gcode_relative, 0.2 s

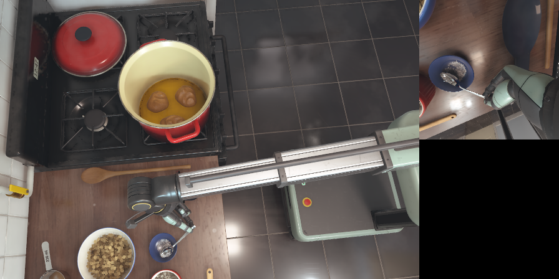R 791 142 37, -60 67 -43, 5 -50 -86, 0, tips 14 40 124, 23 51 126, 5 52 125, -11 43 56. Camera 739 177 1059, -4 -29 -96, -100 10 1

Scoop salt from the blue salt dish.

G91 G1 X-3.2 Y2.8 Z4.2 A6.6 B-0.3 C-6.2 S0.0
